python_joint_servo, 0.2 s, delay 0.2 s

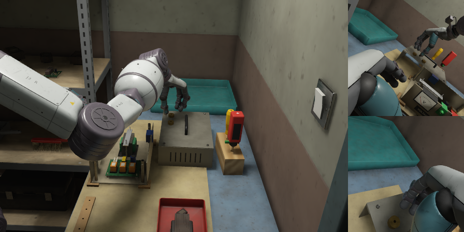R joints 59 36 -54 94 34 -70 41, 780 -147 942, 0 0 -100, 99 10 0, 45, tips 21 23 153, 34 88 155, 9 88 155. L joints -11 32 -14 130 54 -31 43, 417 44 935, 7 -92 -39, -100 -7 0, 105, tips 21 5 153, 30 -121 155, 6 -121 154. Torso joints 554. Base. Camera 77 -1203 1549, 50 74 -45, 84 -54 3
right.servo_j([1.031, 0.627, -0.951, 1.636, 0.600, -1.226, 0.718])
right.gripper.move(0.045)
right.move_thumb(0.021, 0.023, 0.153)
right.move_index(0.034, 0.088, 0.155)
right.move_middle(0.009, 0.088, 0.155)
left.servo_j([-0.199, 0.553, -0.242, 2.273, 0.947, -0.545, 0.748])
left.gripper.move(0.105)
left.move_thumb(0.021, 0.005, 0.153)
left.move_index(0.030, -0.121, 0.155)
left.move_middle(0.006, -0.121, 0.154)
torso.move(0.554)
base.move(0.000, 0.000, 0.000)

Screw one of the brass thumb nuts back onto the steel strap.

right.servo_j([1.024, 0.628, -0.950, 1.638, 0.590, -1.214, 0.725])
right.gripper.move(0.038)
right.move_thumb(0.021, 0.028, 0.153)
right.move_index(0.034, 0.085, 0.155)
right.move_middle(0.009, 0.085, 0.154)
left.servo_j([-0.198, 0.554, -0.242, 2.273, 0.948, -0.545, 0.748])
